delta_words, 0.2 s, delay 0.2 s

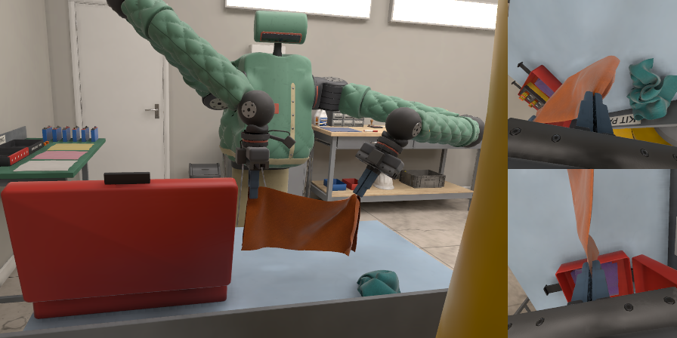R 9 271 908, 0 100 -1, 21 -1 -98, 3. L 292 273 969, -49 86 -11, 68 30 -66, 2. Base. Camera 504, 1 22 97, 100 -4 0

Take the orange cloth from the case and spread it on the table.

R left 1 tipaway 0 close 3 L left 1 open 3 B500500500
